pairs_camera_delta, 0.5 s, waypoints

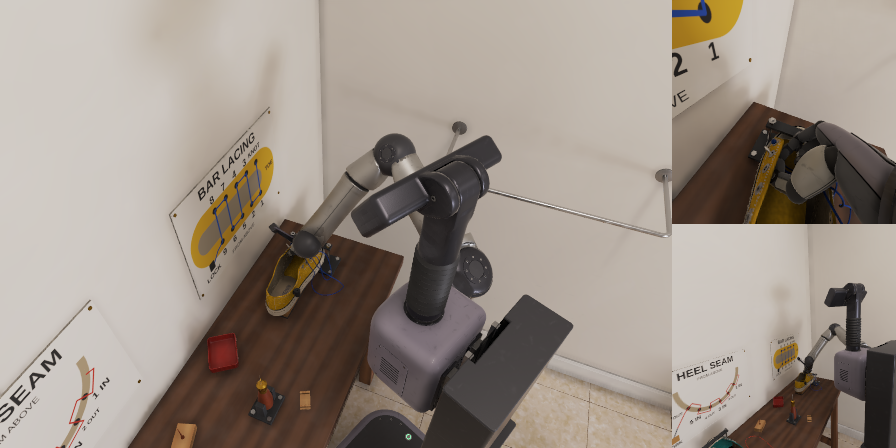R -119 75 1311, -53 49 70, 51 -48 72, 0, tips 15 32 91, 16 43 92, 5 37 53, -8 36 47. Base. Camera 1098, 0 -69 -73

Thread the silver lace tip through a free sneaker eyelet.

position x=-2 y=-2 z=+2 rotation rx=+2.1 ry=-3.9 rz=+3.7 thumb thumb_x=+2 thumb_y=+15 thumb_z=-10 index index_x=+3 index_y=-14 index_z=-11 middle middle_x=+0 middle_y=+0 middle_z=+0 ring ring_x=+0 ring_y=+0 ring_z=+0 | base forward=+0 left=+0 turn_left=+0.0
